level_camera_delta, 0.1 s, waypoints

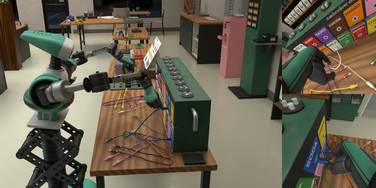R 111 670 1532, 55 83 13, -6 19 -98, 0, tips 12 39 124, 16 56 127, 7 45 63, -10 42 56, -22 42 51. L -96 611 1980, 1 100 -1, -98 0 -22, 13, tips 15 -27 124, 15 -67 126, 6 -43 74, -10 -41 66, -22 -40 59. Base. Camera 875, -1 36 93, 100 2 0

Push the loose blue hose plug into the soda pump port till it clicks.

R512500500501498500501t506526489i505471486r500500500l500500500 L504503500500499501501t500500500i500499499m500500500r500500500l500500500 B500500500
